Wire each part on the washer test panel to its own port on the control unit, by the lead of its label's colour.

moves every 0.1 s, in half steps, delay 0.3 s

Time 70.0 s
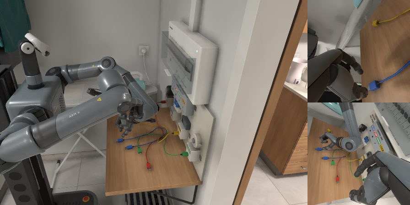C530 R484622417504600494546503589018t517522623i526570625m506544575r487540567e405607358 L466690491459590485553509416018t516477624i526430625m506457575r487460567e445614536

L488540493
L490542494
L495536497
L498528499
L500522500
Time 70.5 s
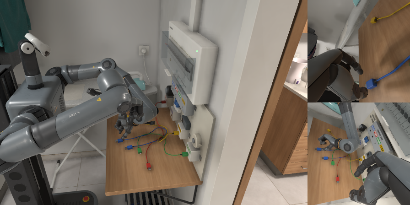C530 R484622417504600494546503589018t517522623i526570625m506544575r487540567e405607358 L464694490459590484554510416018t516477624i526430625m506457575r487460567e446617535

hold
hold
Lt502501500
hold
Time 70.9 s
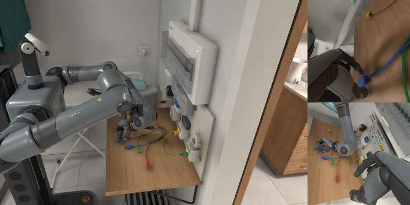C530 R484622417504600494546503589018t517522623i526570625m506544575r487540567e405607358 L464701490459590484554510416017t516477623i526430625m506457575r487460567e447621534

Lt502498500i500503500
Lt501496500i499505500
hold
Lt501496500i499506500
L500502500t501496500i500506499
Li499507499
Lt500497500i499507499
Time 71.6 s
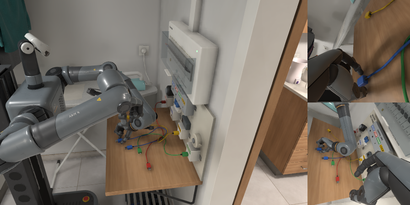C530 R484622417504600494546503589018t517522623i526570625m506544575r487540567e405607358 L464701490459590484554509416014t516475623i525432625m506457575r487460567e447621534

Lt500497500
L500500500500502500500t500497500i499505500
L501490502500508500500t501499500i500502499
L503482503500518500500t501495499i499507498m500500499r500500499
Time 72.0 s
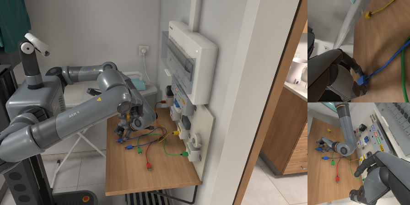C530 R484622417504600494546503589018t517522623i526570625m506544575r487540567e405607358 L464701490459590484554510416007t517471623i525438625m506457575r487460567e447621534

L504482505500528500500t501491498i499508497m500500497r500500497
L502490508500534500500t501495498i500505498
L504492507500538500500t501494498i500505498m500500497r500500497
L504494507500538500500t501494499m500500497r500500497
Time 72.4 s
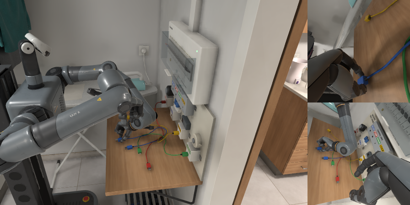C530 R484622417504600494546503589018t517522623i526570625m506544575r487540567e405607358 L464699490458590487548510413006t517471624i525439625m506457575r487460566e447619533

L504494507500538500500m500500497r500500497
L502494508500538500500
L502494508500536500500m500500497r500499498
L503494510502536499500e492474488
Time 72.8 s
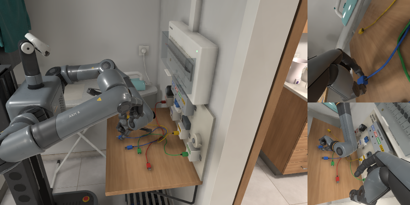C530 R484622417504600494546503589018t517522623i526570625m506544575r487540567e405607358 L465697492456590499522509403005t516470623i525440624m506456571r487460563e446616530

L505496509502538499500
L504496507500538500500
L502496508500536500500
L503498510500536500500
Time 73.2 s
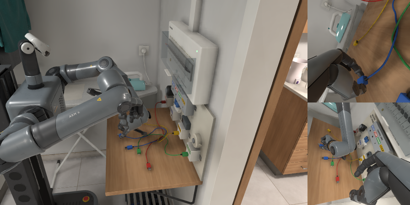C530 R484622417504600494546503589018t517522623i526570625m506544575r487540567e405607358 L466696495458590511494510401005t516470624i525439624m506456567r487459560e445611528

L503500510500536500500
L502498508500536500500
L502498508500538500500
L500500508500538500500
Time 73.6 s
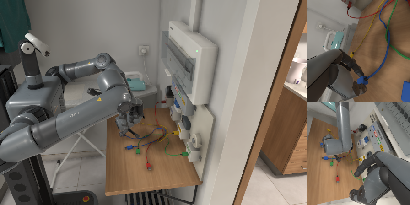C530 R484622417504600494546503589018t517522623i526570625m506544575r487540567e405607358 L467696497463590523466510406005t516470624i525439624m506456567r487459560e443606527

L500502508500536500500
L501502510500536500500
L503502510500536500500
L501504510500538500500
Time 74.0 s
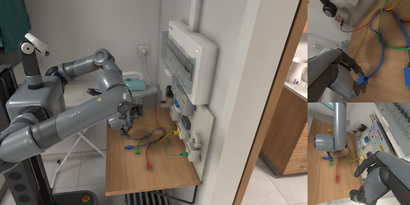C530 R484622417504600494546503589018t517522623i526570625m506544575r487540567e405607358 L467695499471590533441510420005t516470624i525439624m506456567r487459560e441601529

L501504510500538500500
L501504510500536500500
L501504510500536500500e487478512
L501504510500536500500e487480514
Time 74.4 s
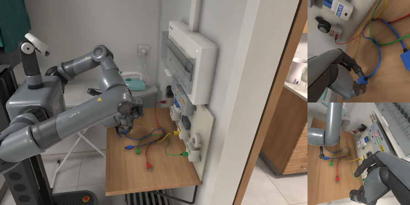C530 R484622417504600494546503589018t517522623i526570625m506544575r487540567e405607358 L468696501481590539421510440005t516470624i525439624m506456567r487459560e439597531

L501504510500538500500e488480518
L501506510498538501500e487482520
L500506508498536501500
L498508509500534500500m500499499r500499499
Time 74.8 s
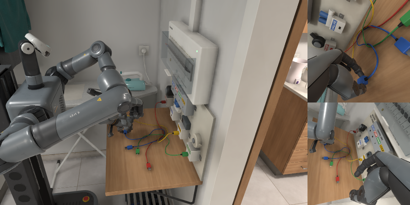C530 R484622417504600494546503589018t517522623i526570625m506544575r487540567e405608358 L469697503493590543407510464005t516470624i525439624m506456567r487459560e437593534

L500514506500522500500
L501520504
L501514502
hold
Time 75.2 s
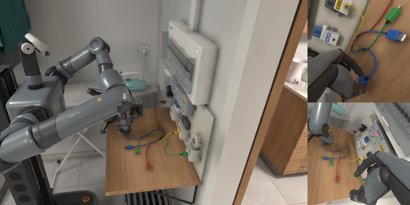C530 R484622417504600494546503589018t517522623i526570625m506544575r487540567e405608358 L469699505505590543401510491005t516470624i525439624m506456567r487459560e434589538

Lt502492498i500506499
Lt502491497i499507498m500500499r500500499
L500504500502500501500i499508498m500500498r500499498
L499504498516500498500t502492498
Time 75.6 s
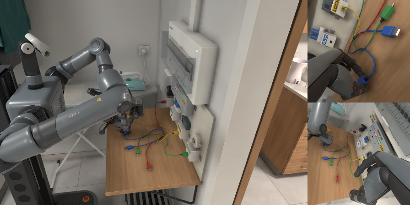C530 R484622417504600494546503589018t517522623i526570625m506544575r487540567e405608358 L470701506507590543401510495005t516470624i525440624m506455566r487458559e435590538

L499506496529500494500i500507498
L498506494537500492500t502493499i500506499
L498506494537500492500t502494499i500505499
L498506494537500492500i500504499m500500501r500501501e510536431
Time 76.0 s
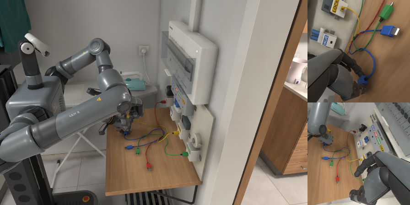C530 R484622418504600494546503589018t517522623i526570625m506544575r487540567e405608358 L469701506508588547401511495005t516469623i525440625m506455564r486457557e435591535

L499506496535502492500t502495499m500500502r500501502e516548452
L499504498522500496500
Lm500500502r500501502
L500502500502500499500i499503499
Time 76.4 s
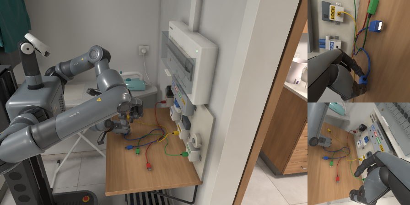C530 R484622417504600494546503589018t517522623i526570625m506544575r487540567e405608358 L469701505513571569402518500006t516470624i525440625m506455564r486457557e438596520

Lt501496499m500501502
Lr500500501
Lt501494498i499506498m500500502r500500502
Lt502486496i499513495m500500501r500500501
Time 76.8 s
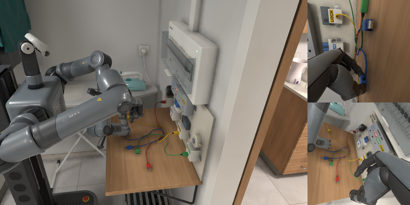C530 R484622417504600494546503589018t517522623i526570625m506544575r487540567e405607358 L469702505514564576402520502006t516470624i525440625m506455567r487459559e439600517

L499498498t503477492i498521491m500500499r500500499
L497480488t504475491i498524489m500500497r500499497
L496460478500502500500t504478492i498521491
L509448489498514501500t505487496i499514495m500500497r500499497
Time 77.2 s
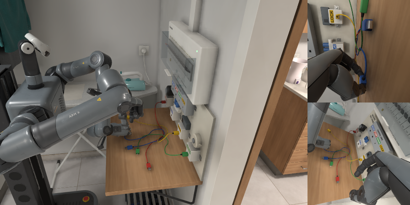C530 R484622417504600494546503589018t517522623i526570625m506544575r487540567e405607358 L469702505514564576402520502004t516469623i525440625m506456569r487459561e439600517

L527446509496528499500t506490497i499511496m500499498
L543454519493536498500t506490498m500499498
L554464522494538500500t505487497i499514495
L560470523494536500500t504484495i499517493
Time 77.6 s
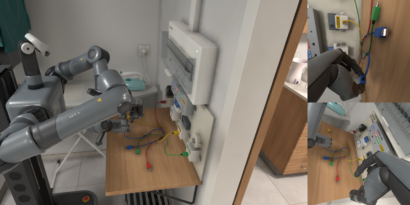C530 R484623417504600494546503589018t517522623i526570625m506544575r487540567e405607358 L471693502520564574402520509003t514468623i525440625m506456565r486458557e436594518

L560470523493536498500t504481493i499519492
L560470523493538498500t504479492i498521491
L560470523493538498500t505477491i498523489
L562470522493536498500t505476491i498525489e472488572
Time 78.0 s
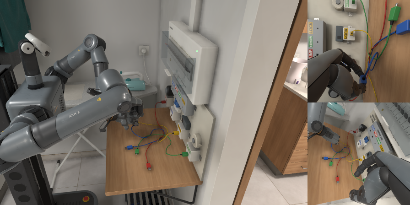C530 R484622418504600494546503589018t517522623i526570625m506544575r487540567e405607358 L484685507540568562409522535004t516469623i525440625m506455564r486457557e430583531

L562472522494536500500e473498576
L562474522494536500500t507477491e477514589
L562472522493538498500e479530603
L565472524493538498500e481544603
